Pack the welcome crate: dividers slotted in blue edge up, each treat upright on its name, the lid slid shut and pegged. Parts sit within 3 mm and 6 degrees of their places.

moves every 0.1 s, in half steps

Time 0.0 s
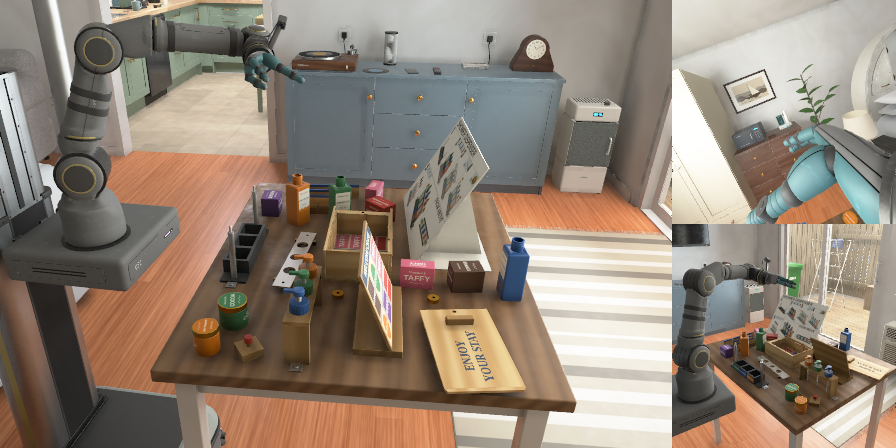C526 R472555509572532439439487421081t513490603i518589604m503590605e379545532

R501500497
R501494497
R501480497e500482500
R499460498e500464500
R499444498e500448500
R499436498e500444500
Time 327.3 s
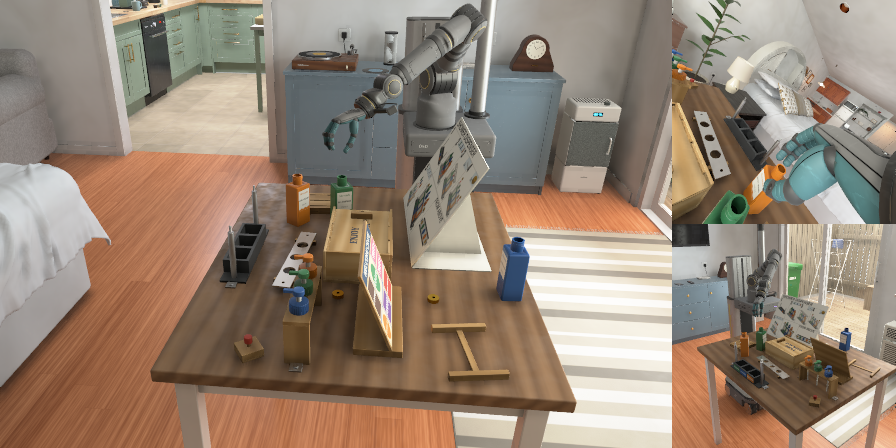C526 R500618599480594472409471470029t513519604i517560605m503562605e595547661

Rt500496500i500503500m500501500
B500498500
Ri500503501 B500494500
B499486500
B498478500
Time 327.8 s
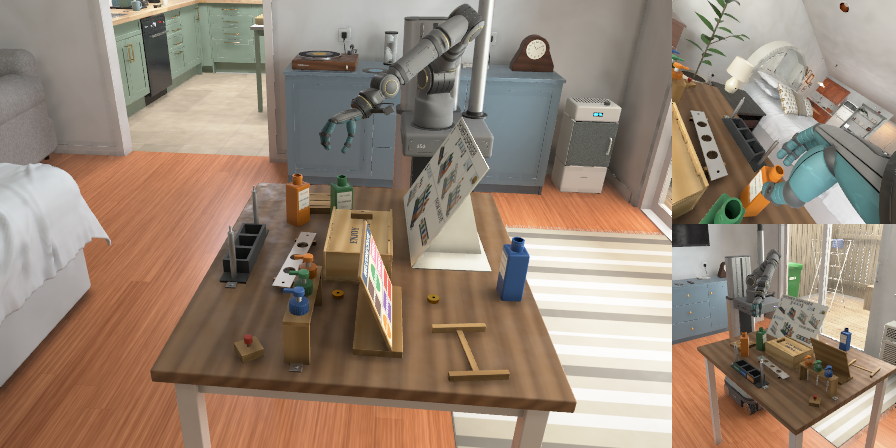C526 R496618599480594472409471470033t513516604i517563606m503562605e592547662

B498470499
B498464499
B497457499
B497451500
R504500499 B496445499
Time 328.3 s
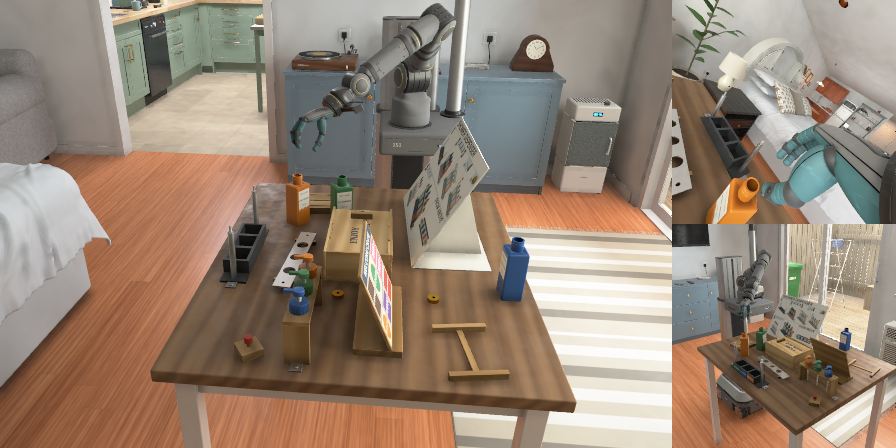C526 R476618603479594472409471470034t513516604i517562606m503562605e573547664

B496441499
B496436499
R476506504 B496431499
R492502502 B495427499
B495426499
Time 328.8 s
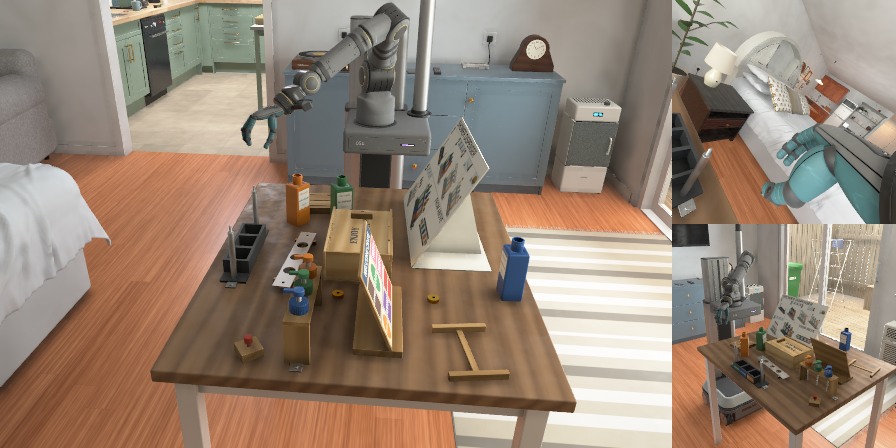C526 R441618608480594473409471470034t513516604i517562606m503562605e535547669

B495424499
B495424499
B495423499
B495424499
B495426499
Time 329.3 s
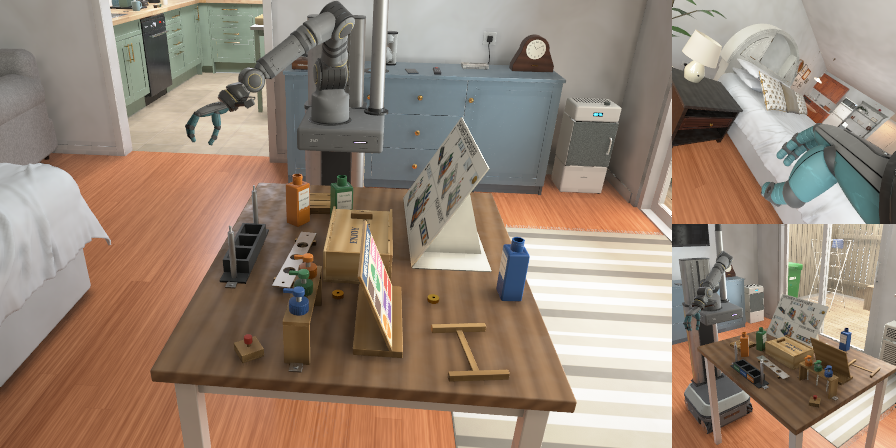C526 R402618614480594473409472471034t513516604i517562606m503562605e496546675

B495428499
B495431499
B496435499
B496440499
B496445499
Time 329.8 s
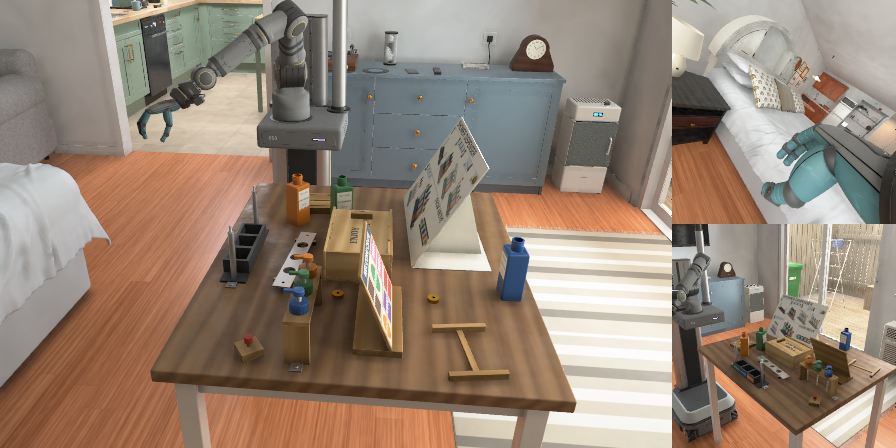C526 R368618619480594473409472471034t513516604i517562606m503562605e462546680

B497451499
R500498500 B497457499
B498463500
B498470500
B499478500
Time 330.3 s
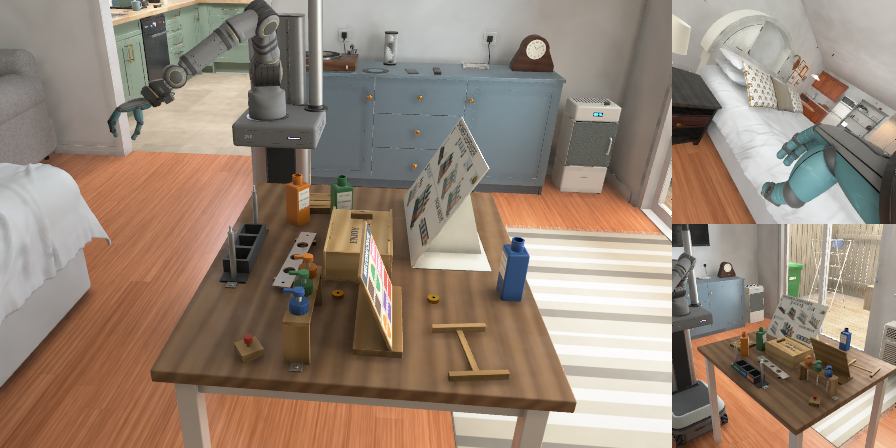C526 R348618623480594473409472471034t513516604i517562606m503562605e441546683

B499486499
B499493500
B500496503
B501495508
B503490516
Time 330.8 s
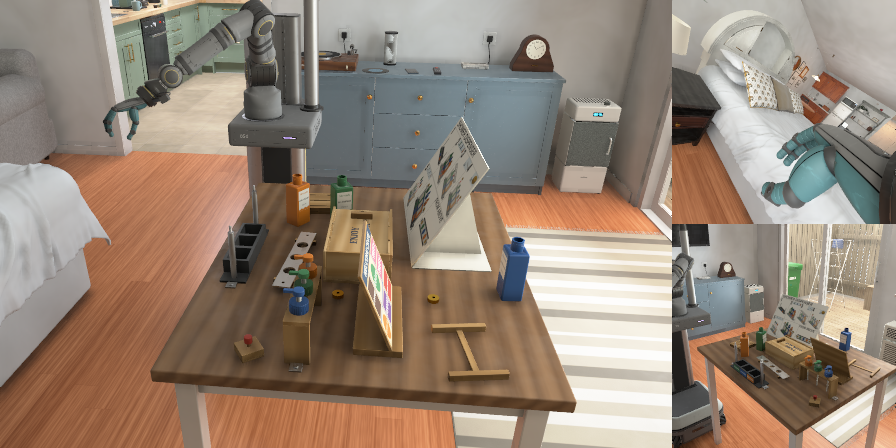C526 R346618622480594472409471470034t513516604i517562606m503562605e437546684

B504485523
B505479531
B506475538
B507471545
B509467551
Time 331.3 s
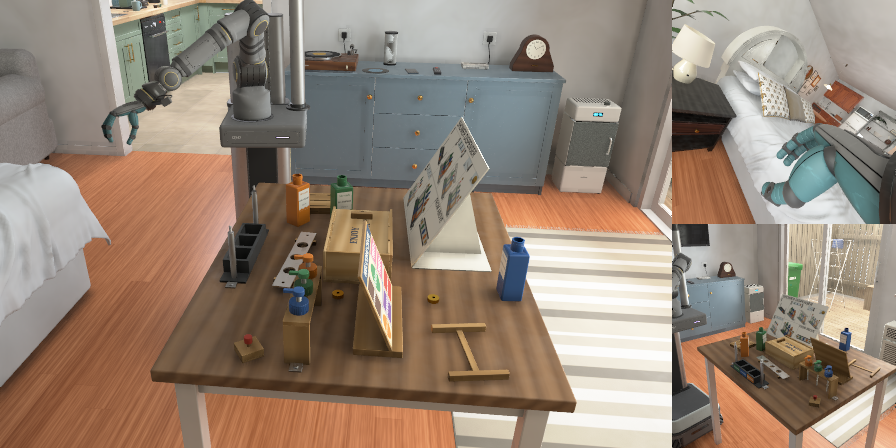C526 R351618609483594470414471458034t513516604i517562606m503562605e433547683

B510463557
B511459563
B512456569
B513453573
B514450577
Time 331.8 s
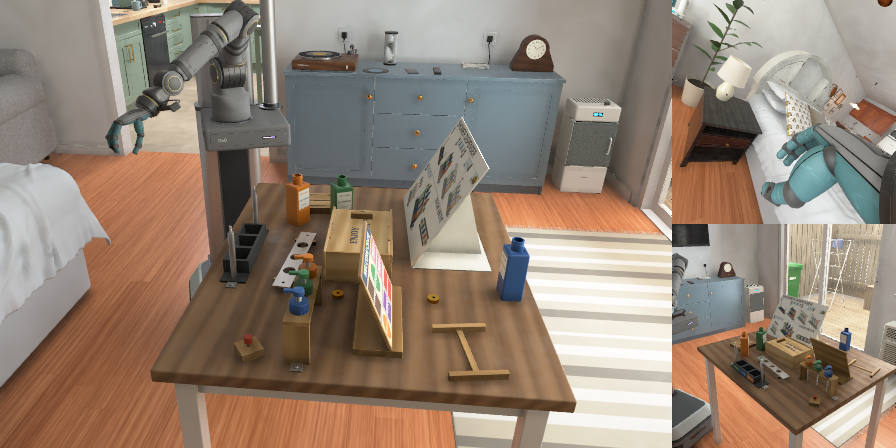C526 R363618588491594467426471439034t513516604i517562606m503562605e426547679

B515448581
B516446584
B517445586
B517443588
B517443590
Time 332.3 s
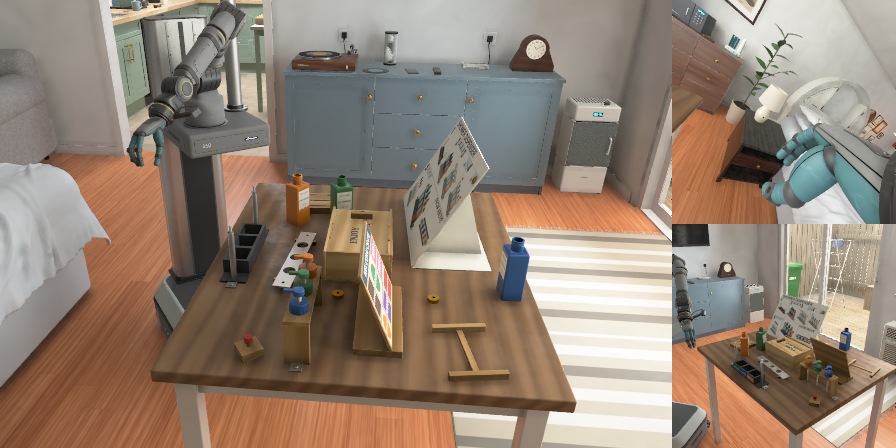C526 R385618566501594466448471420034t513516604i517562606m503562605e418547672

B517442590
B517443589
B517443589
B517444588
B516445586
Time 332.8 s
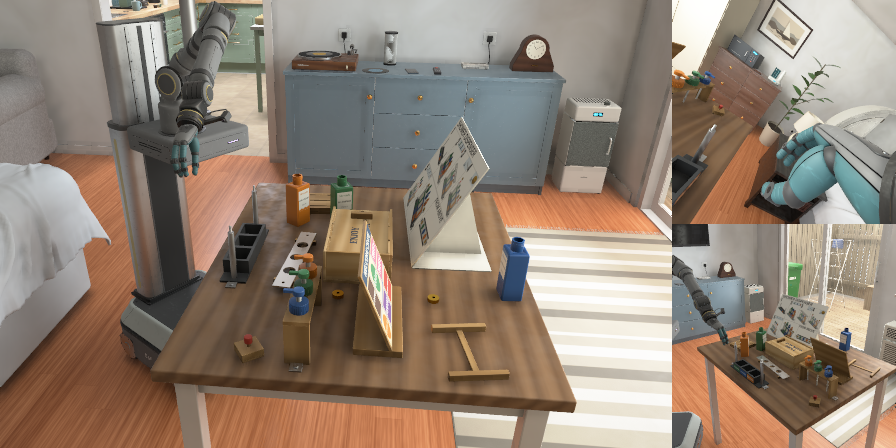C526 R414618551512594468475472407034t513516604i517562606m503562605e412547662

B516447582
B515449579
B514452575
B513455571
B512457566
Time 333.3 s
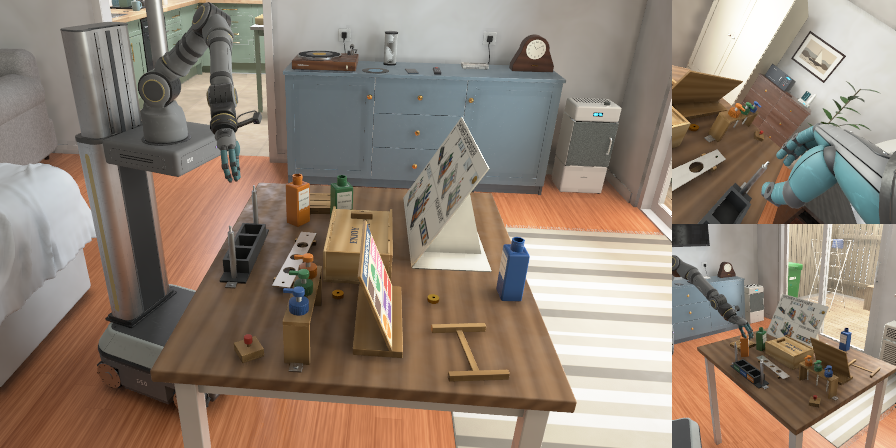C526 R442618546520594472501472404034t513516604i517562606m503562605e410547652

B510460561
B509465555
B508469549
B507473542
B506477535
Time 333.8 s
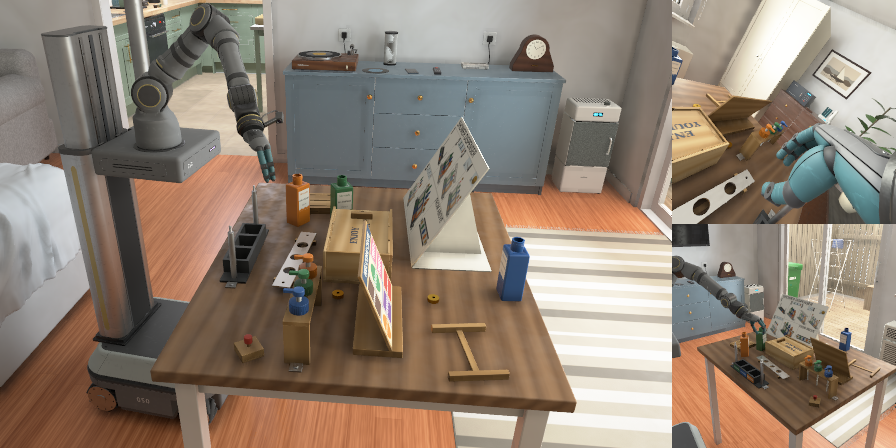C526 R460618547525594476518472406034t513516604i517562606m503562605e410547646

B505482527
B503487520
B502492513
B501496506
B501492501
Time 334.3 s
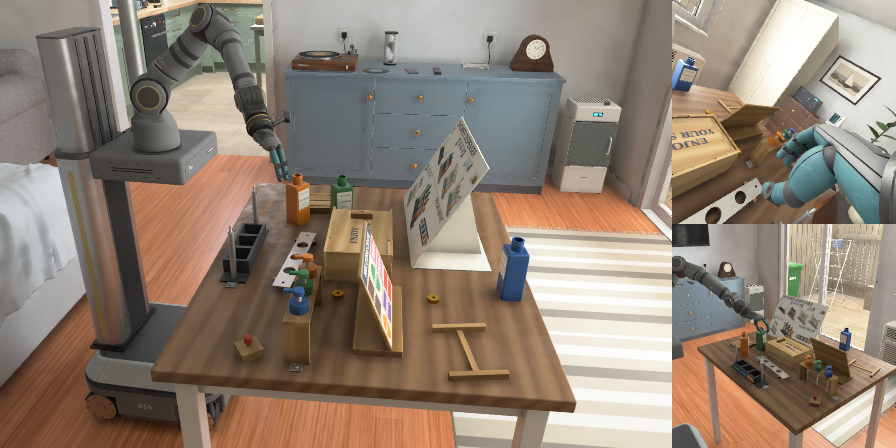C526 R466618548526594478523472407034t513516604i517562606m503562605e411547643

B502481499
B505467499
B507454499
B508445499
B509438500
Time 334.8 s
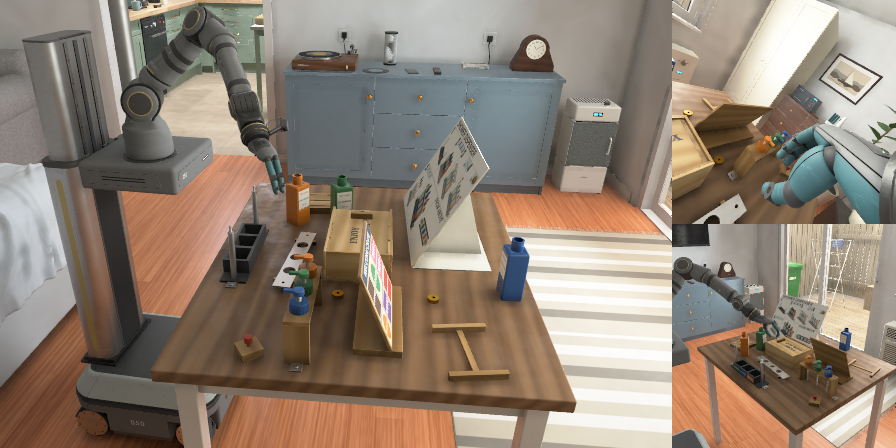C526 R465618527526594478523471407034t513516604i517562606m503562605e411547625

B510436500
B510436499
B509440499
B508447499
B506457500
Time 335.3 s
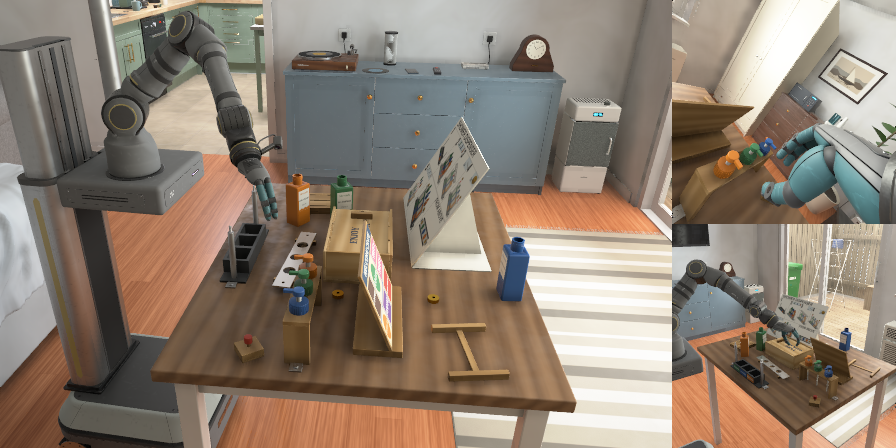C526 R465618496526594478523472407034t513516604i517562606m503562605e410547594

B504470500
B502484500
hold
hold
hold
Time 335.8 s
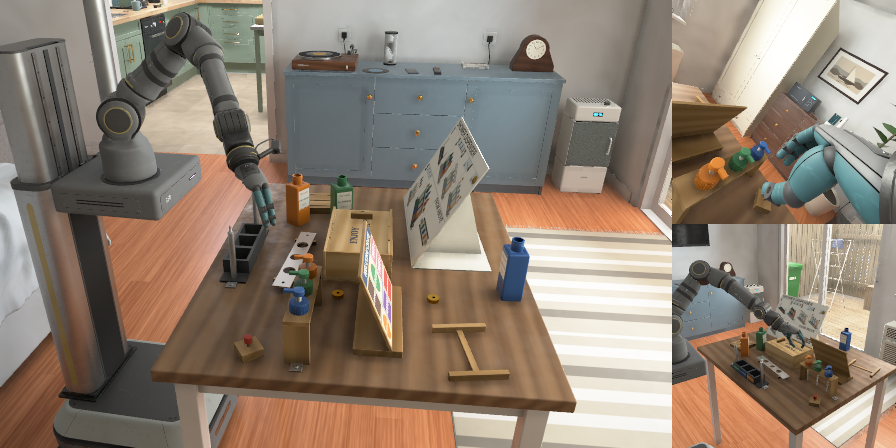C526 R465618490526594478523471407034t513516604i517562606m503562605e410547585

hold
hold
Rt500499500i500502500
Rt499493501i501509501m500505501
Rt500483502i502518501m501514502
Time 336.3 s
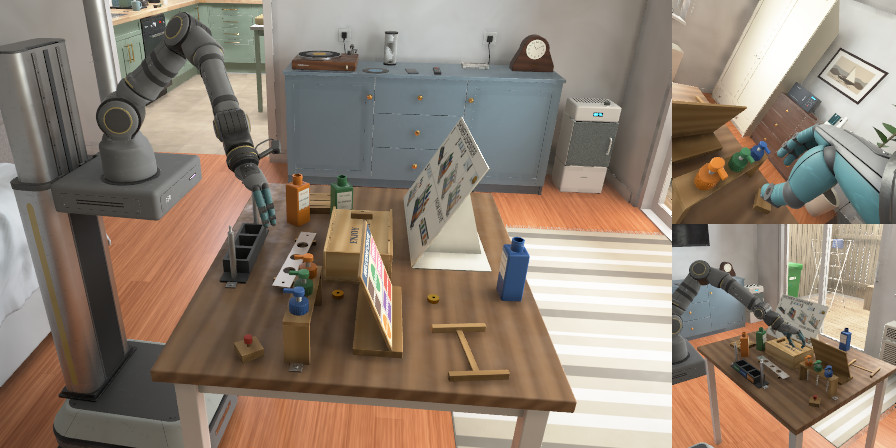C526 R465618490526594478523472407042t513512605i518568606m503565606e410547585

Rt500477500i502520500m502522501
Rt500481498i502517498m502521499
Rt500489497m501514498
hold
Ri500502499
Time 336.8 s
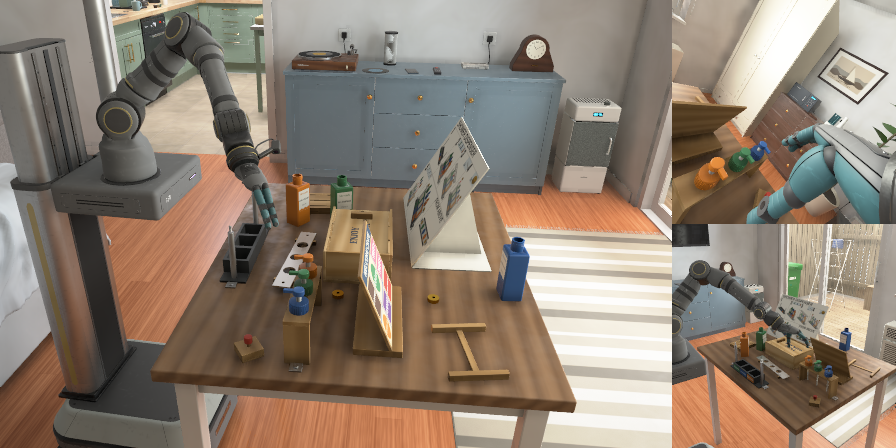C526 R465618490526594478523472407081t513490603i520587605m505589605e410547585

Rt500502501i499500500m500499500
R497500484498498501500t500509501i500495500m500493500
R491500461496496499500t500515501i500490500m500488500
R483500425497494503500t500514500m500488500
R476498392499492509500t500511500i500494499m500488500
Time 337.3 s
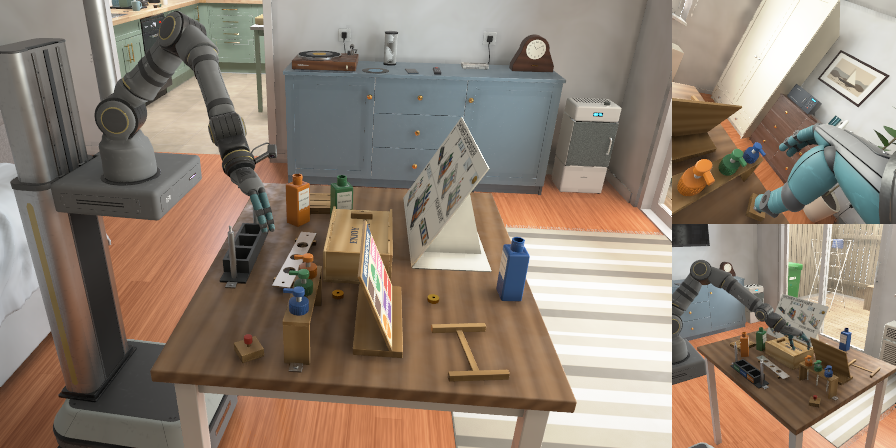C526 R463618483525594477525470408059t513505604i520576606m505577605e409545579

R476498373508490518500t500512500i500493499m500488500
R478498370520488529500t500507500i500490500m500488500
R481518388529490535500t500506500i500490500m500495500
R485548410531492536500t500503500i500496500m500495500
R487580437527494529500t500499500i500499500m500499500
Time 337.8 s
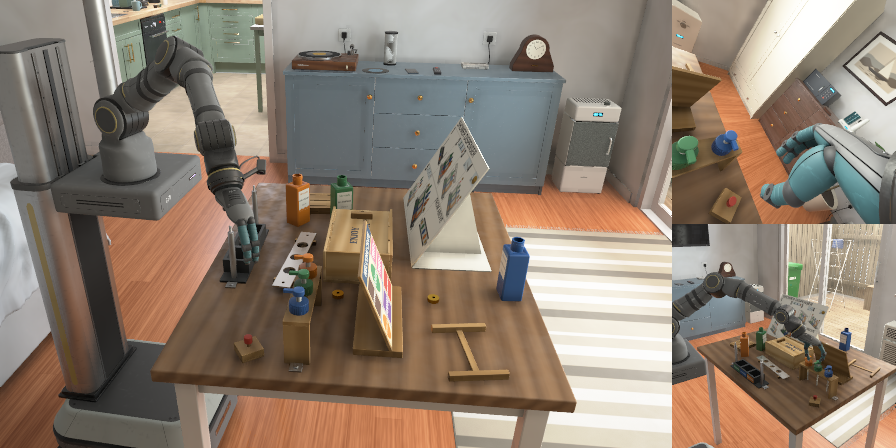C526 R458622461506600493535491407038t513515605i520565606m505564605e411556558

R493602460519496519500t501509499i500495499m500494499
R497606478511498509500t500501500i500497500m500499500
R499604490t501511498i500493499m500494499
R499594496501500502500t500498500i501500500m500501500
R500588500i500501500
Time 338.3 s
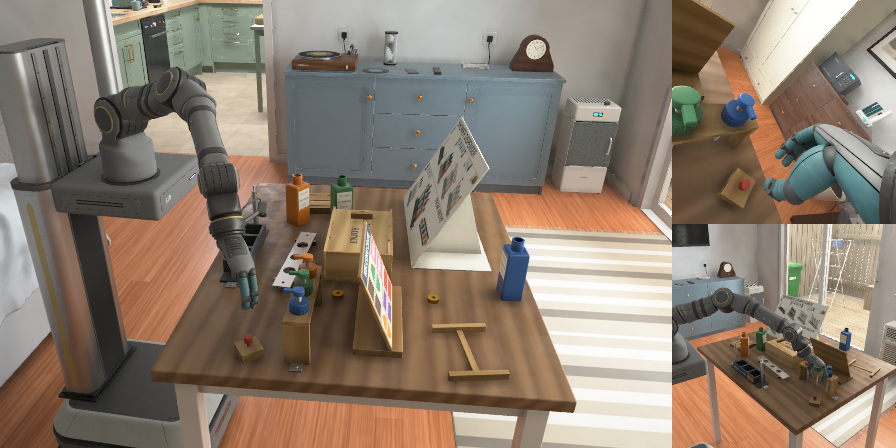C526 R457643457500600500537500407028t513520604i520561605m505561605e413570548

R500578500
R500570500i500501500
R500550500
R501530502
hold
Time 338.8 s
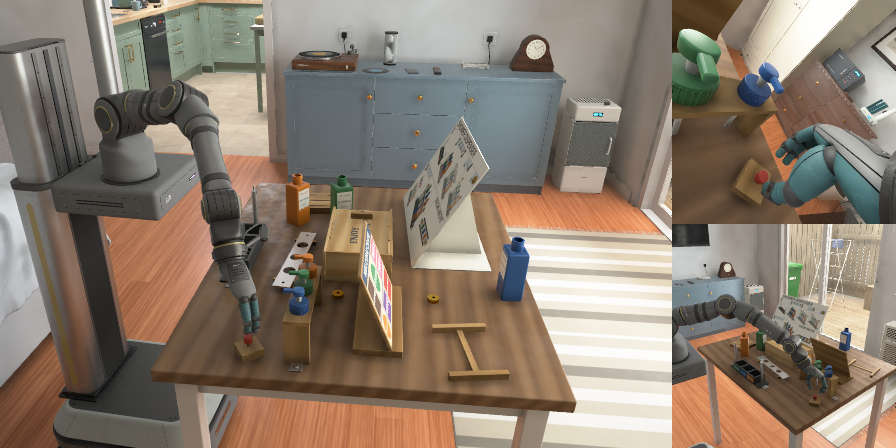C526 R457655457500600500537500407033t513517604i520562605m505562605e414577545

hold
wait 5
R501496497
hold
hold
hold
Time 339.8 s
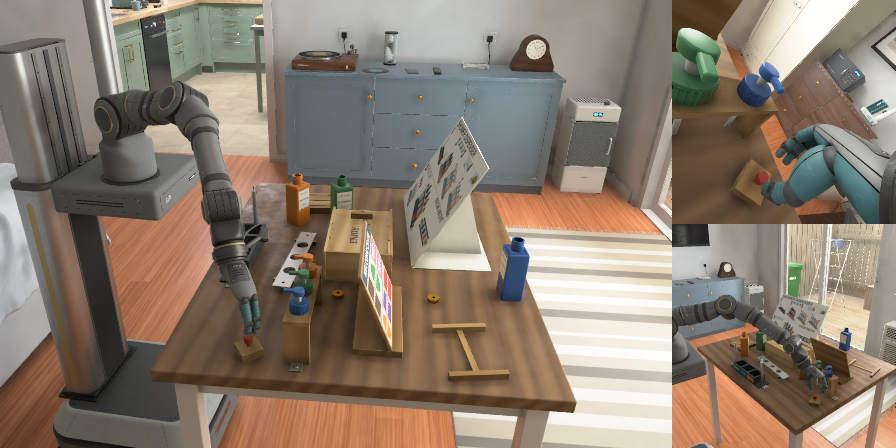C526 R457655457500600500537500407033t513517604i520562605m505562605e414577545

R499502498
R499516496
R499532492
R499544492
R500546494
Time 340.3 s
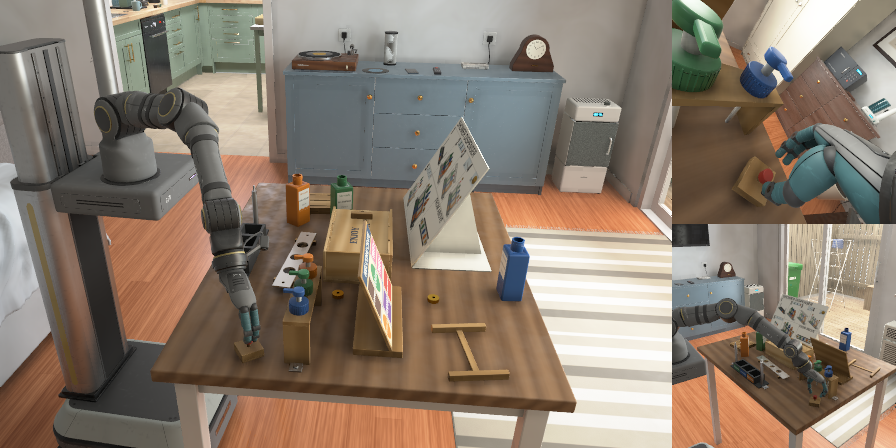C526 R457660455500600500537500407033t513517604i520562605m505562605e414580544

R501534497
R500518500
hold
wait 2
Rt500502500i500498500m500498500
Rt500505500i500496500m500496500
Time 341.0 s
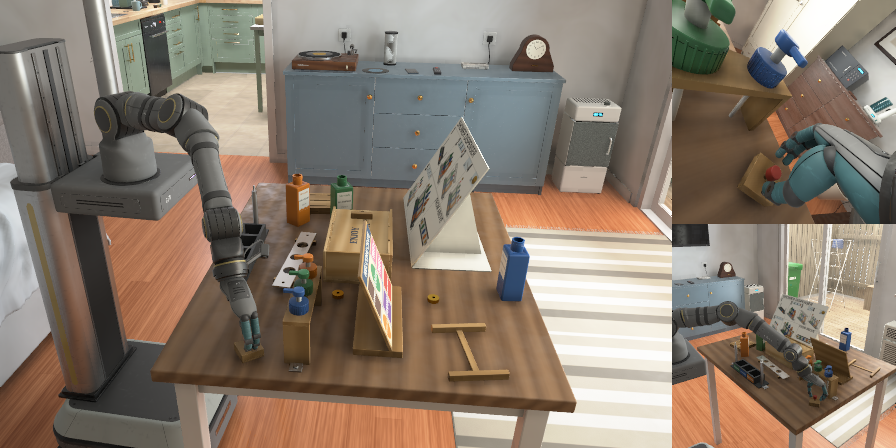C526 R457663455500600500537500407031t513518604i520561605m505561605e414583543

Ri500496500
Ri500496500m500496500
Rt500503500i500496500m500496500
Rt500503500i500496500m500496500
Rt500503500i500496500m500496500
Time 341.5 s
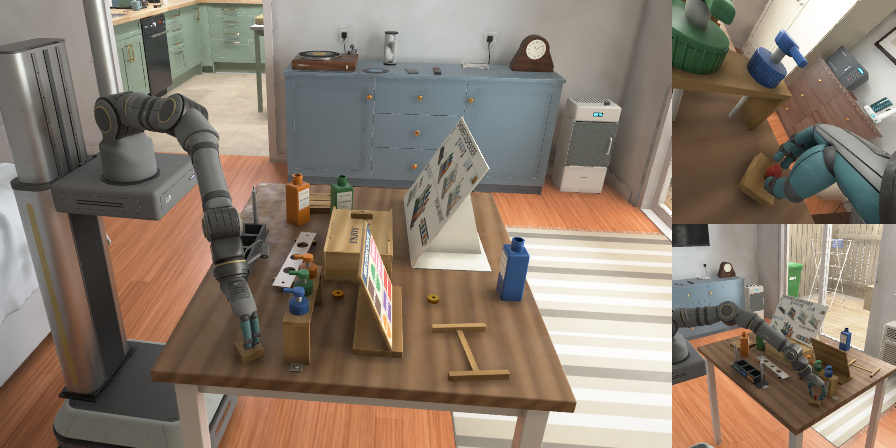C526 R457663455500600500537500407019t513523604i520555605m505555605e414583543

Rt499503500i500496500m500496500
Rt499503500i500496500m500496500
Rt500504500i500495500m500496500
Rt500504500i500495500m500496500
Rt500500501i500495500m500496500
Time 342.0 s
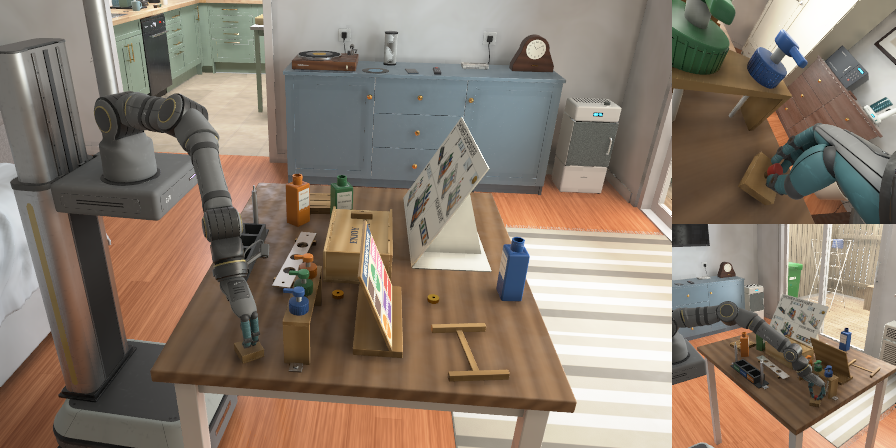C526 R457663455500600500537500407011t513526605i520549606m505550605e414583543

Rt500499500i500501500m500496500
Rt501508498i499497499m500498499
Rt502516495i498494498m500497498
Ri499493498
Ri499493497m500496497
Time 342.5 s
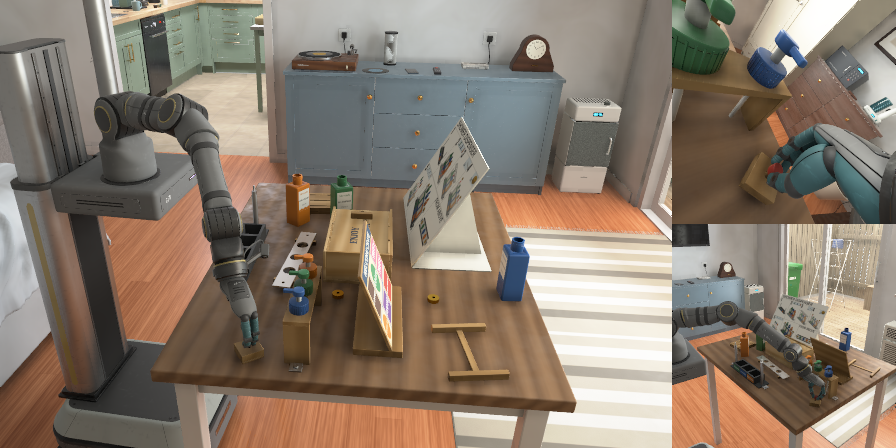C526 R457663455500600500537500407008t513528604i520549606m505549605e414583543

Rt501513496i498491497m500494497
hold
hold
hold
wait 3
Rt502514495m499494498
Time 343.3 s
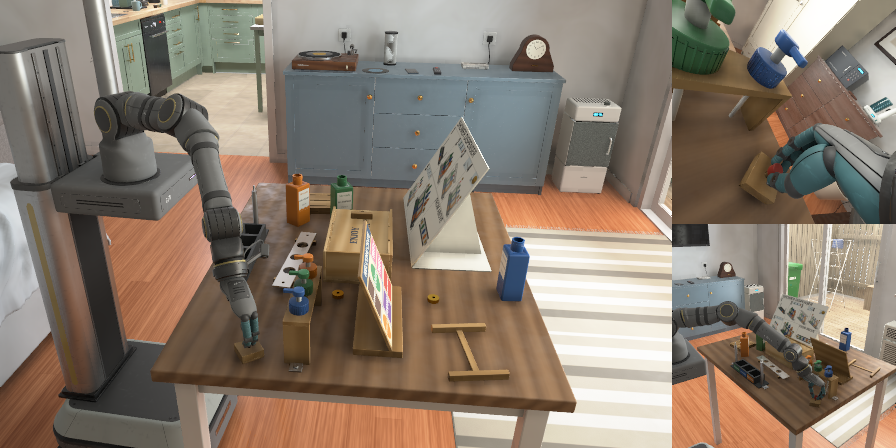C526 R457663455500600500537500407008t513528604i520549606m506549605e414583543

hold
hold
hold
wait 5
R500476500
R500448500
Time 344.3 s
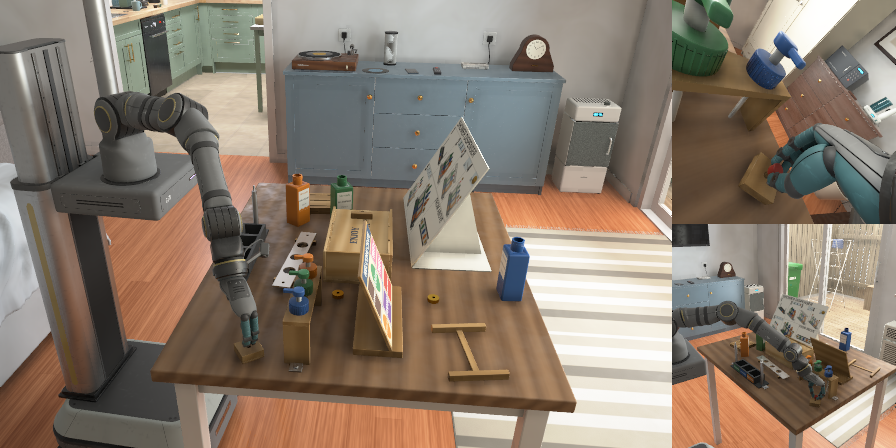C526 R457661455500600500537500407008t513528604i520549606m505548605e414583543

R500412500
R501388502e499440522
R503368508499498498500e497430528
R509358520499496496500
R520360546497490492500
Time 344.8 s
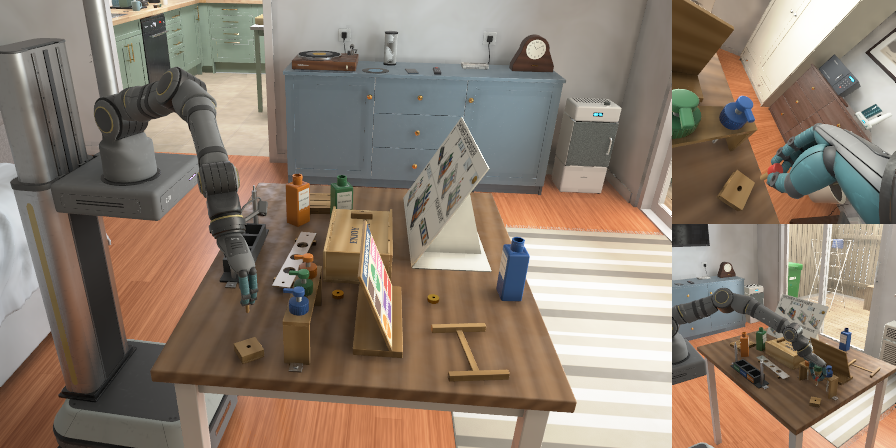C526 R458637457501600499538498408008t513528604i520549606m505548605e413570548

R532376576494484489500
R546412607491476486500
R557446631489472485500
R563474643489470485500
R568490652487468485500
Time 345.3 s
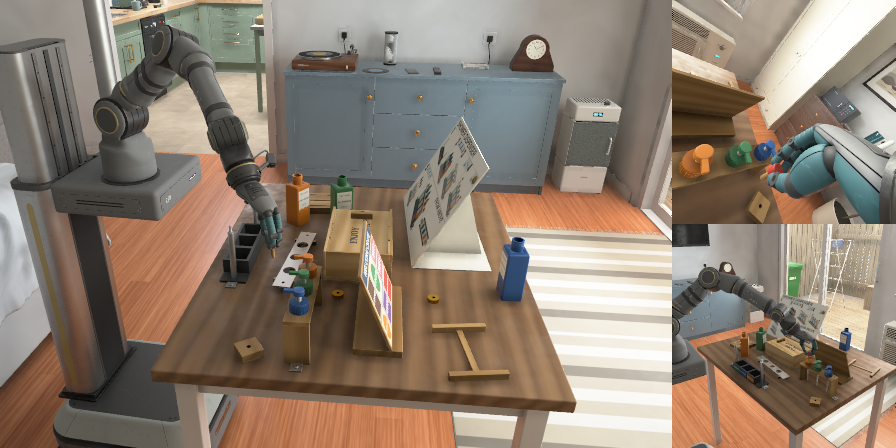C526 R469623480512599493553488416008t513528604i520549606m505548605e408550563

R569496654487468485500
R569500656487466487500
R569500656489468491500
R571500655490466495500
R571498655492468501500
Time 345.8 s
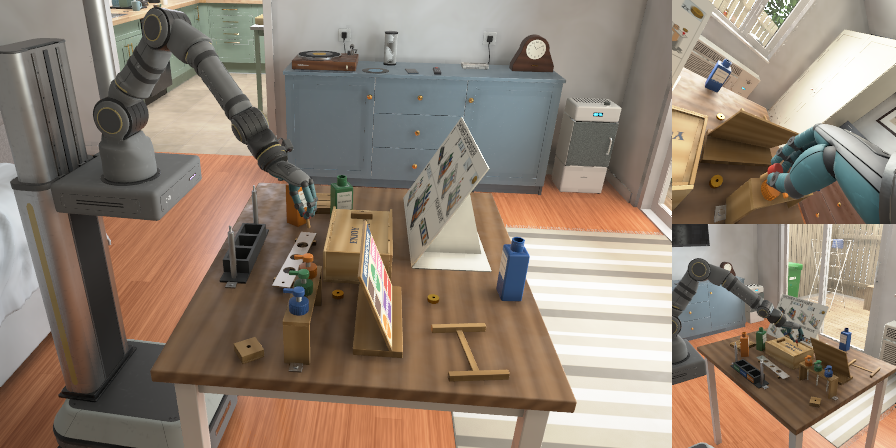C526 R484622511521597488569476432008t513528604i520549606m505548605e402541573

R570498654495468504500
R572498653496468508500
R572500653497466511500
R574498652501466515500
R574498652504468518500
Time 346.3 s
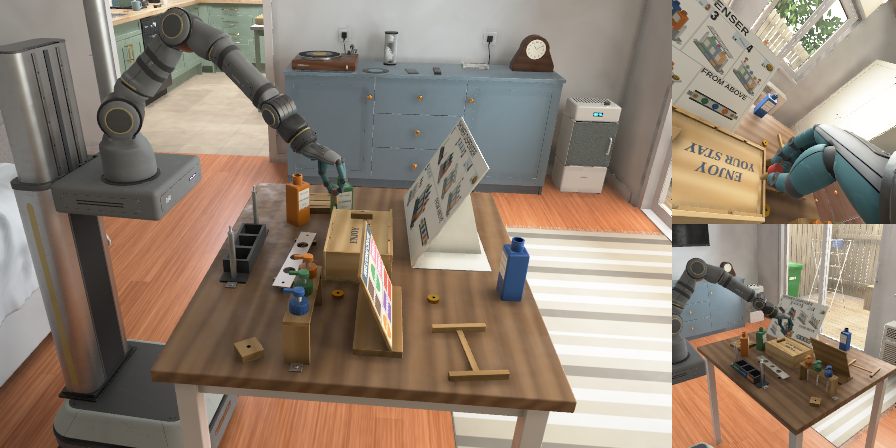C526 R499622543517598491585481450008t513528604i520549606m505548605e406543589

R569498643506470519500e530542572
R564504635507470521500
R560516623506472519500
R555532612508474516500
R547558596507478515500
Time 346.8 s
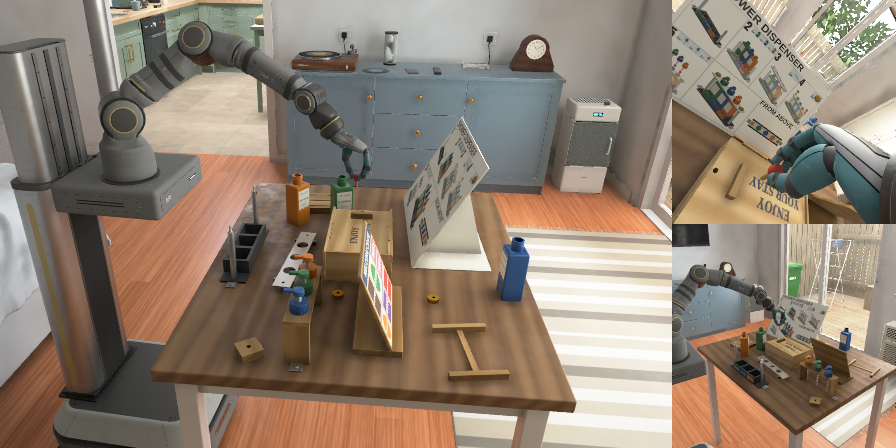C526 R511625569505600497594495468008t513528604i520549606m505548605e413553600

R536580576506484511500
R525588549504490507500
R513580527503494503500
R505552509
R501526502
